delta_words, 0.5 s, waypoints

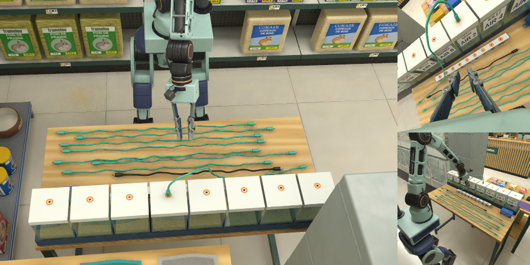R 30 1251 847, 9 86 -50, -97 19 15, 24. Camera 2280, 5 82 56, 100 -6 0

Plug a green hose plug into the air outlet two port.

R right 129 down 33 away 32 tipaway 24 cw 19 tipright 16
